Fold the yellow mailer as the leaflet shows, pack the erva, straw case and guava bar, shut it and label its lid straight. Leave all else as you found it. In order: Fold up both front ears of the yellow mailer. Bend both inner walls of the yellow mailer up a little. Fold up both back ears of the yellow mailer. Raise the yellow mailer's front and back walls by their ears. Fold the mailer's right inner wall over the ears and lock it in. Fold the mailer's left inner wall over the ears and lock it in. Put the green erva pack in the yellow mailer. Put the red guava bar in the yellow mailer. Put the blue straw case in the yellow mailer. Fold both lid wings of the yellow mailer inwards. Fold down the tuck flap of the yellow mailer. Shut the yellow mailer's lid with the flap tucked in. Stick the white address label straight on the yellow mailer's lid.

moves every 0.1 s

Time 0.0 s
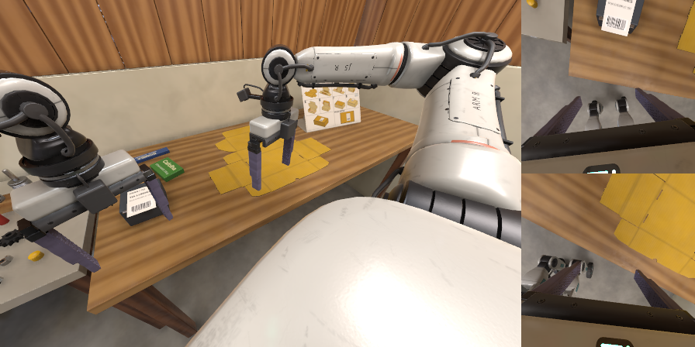C541 R509583344500600500562500578128e584516335 L438585294500600500562500578128e411520224 E450540

hold
hold
R501501500500501500500
R502502500499502501500
R503503500499503501500e506507499
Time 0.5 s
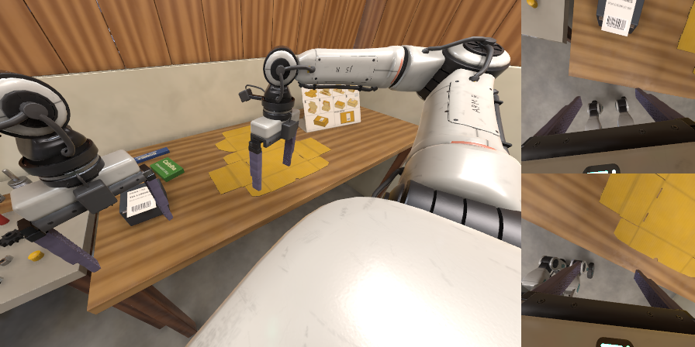C541 R510584344499600499564501577128e584518335 L438585294500600500562500578128e411520224 E450540

R505503500498505501500e507507498
R505505498497506502500e508511498
R504507497497506502500
R503508496497506502500
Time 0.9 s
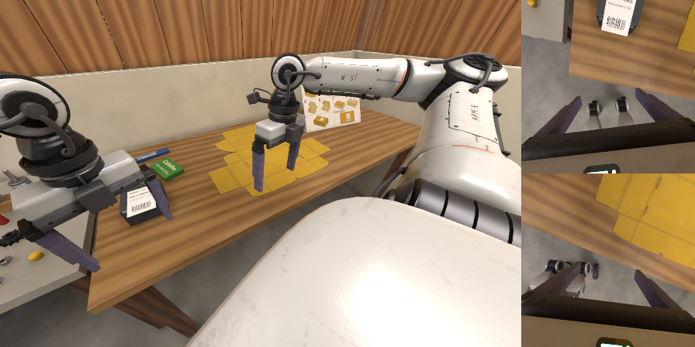C541 R511586343496600495570506571128e588523334 L438585294500600500562500578128e411520224 E450540

R501509495496506503500e506521500
R499511492495506503500e505521500
R496511490495506502500e502526503
R492511488494505502500e497529506
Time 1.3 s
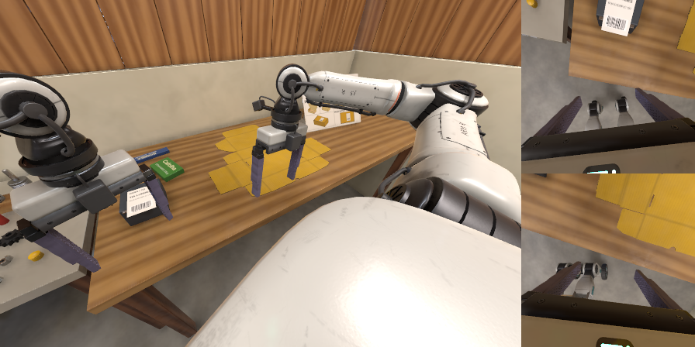C541 R510591339491599488576514563128e590533335 L438585294500600500562500578128e411520224 E450540

R488512485494503502500e495529506
R485511483495502502500e490529508
R482509482496500502500e486525509
R479506482496499501500e481523511
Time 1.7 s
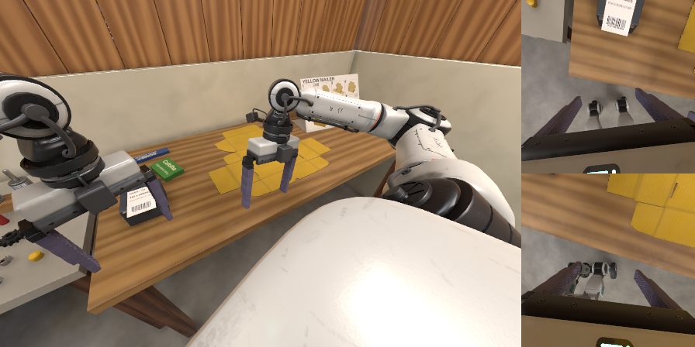C541 R503595332488597481577521561128e585545338 L438585294500600500562500579128e411520224 E450540

R477505481497498501500e475519512
R477503480498496500500e474515512
R478501480500495500500e471512511
R479500481502495499500e470507512
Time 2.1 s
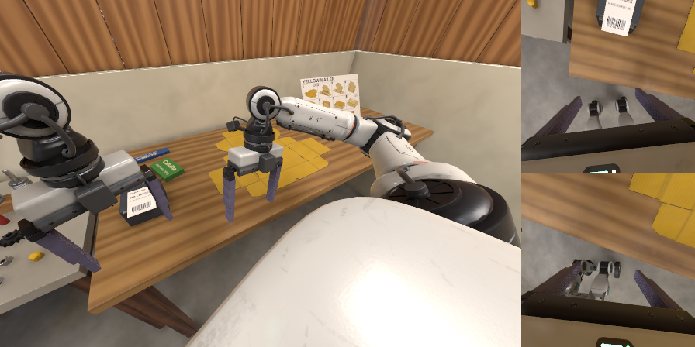C541 R493597323490597479573522565128e573553343 L438585294500600500562500578128e411520224 E450540

R480499483503494498500e469502512
R482496486504494498500e468498510
R485496487505495498500e470495508
R487497489506495498500e472493507
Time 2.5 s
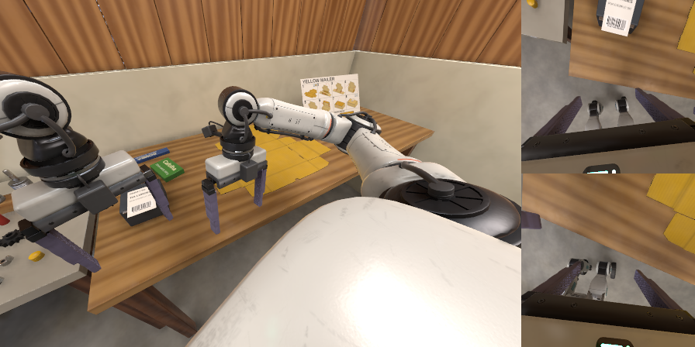C541 R487596317495599484569515571128e559553347 L438585294500600500562500578128e411520224 E450540

R489496492506495498500e475489506
R491495494506496498500e479487505
R493496496506497498500e480489503
R494497497506497499500e484490502
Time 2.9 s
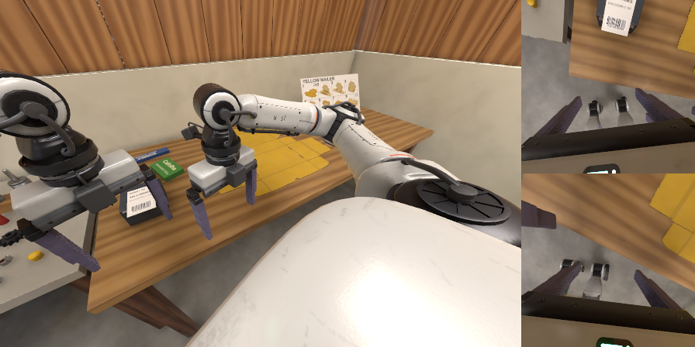C541 R483593314499600494564505576128e549548349 L438585294500600500562500578128e411520224 E450540

R496497498505498499500e487490501
R498498499503499499500e493493501
R498499500502499499500
R499499500
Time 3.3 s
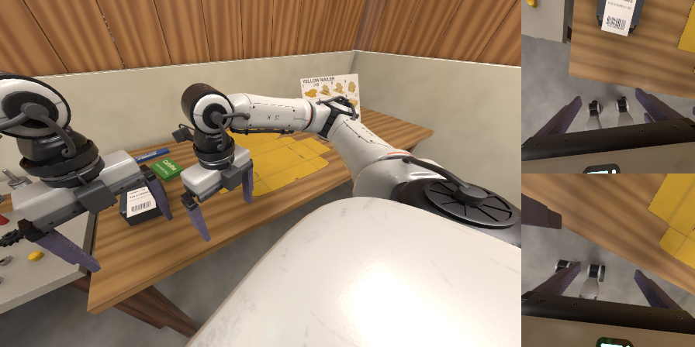C541 R481593314500600500562500578128e544545350 L438585294500600500562500578128e411520224 E450540

hold
hold
hold
B500500498
B500500494
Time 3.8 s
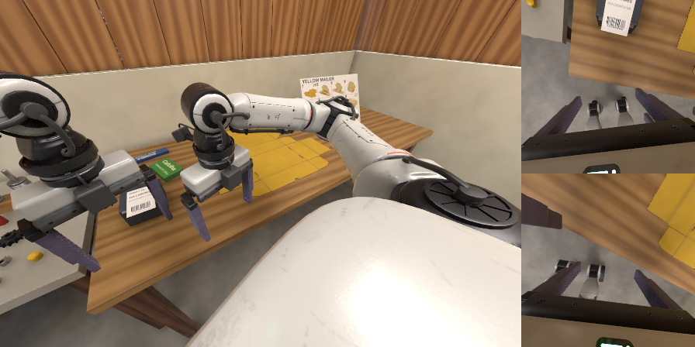C541 R481592314500600500562500578128e544545350 L438585294500600500562500578128e411520224 E450540

B500500487
B500500481
B500500475
B500500468
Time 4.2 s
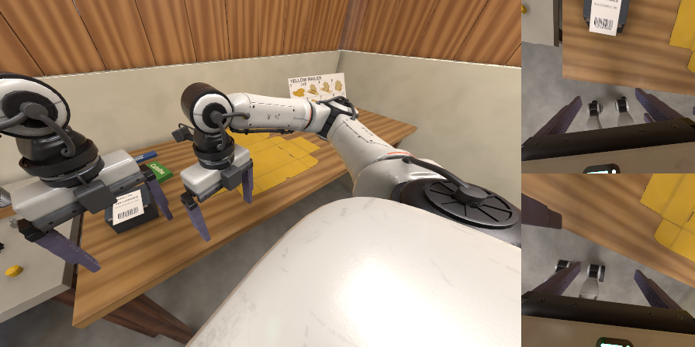C541 R482592314500600500562500578128e543545350 L438585294500600500562500578128e411520223 E450540

L501500501 B500500462
R501500501 B500500457
B500500452
B500500447
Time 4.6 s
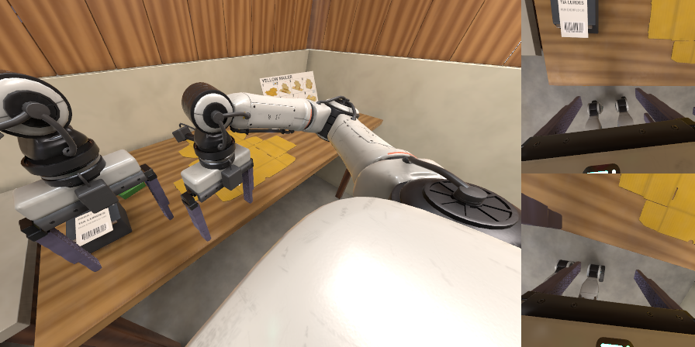C541 R482592314500600500562500578128e542545350 L438585295500600500562500578128e411520222 E450540

B500500442
B500500437
B500500433
B500500429
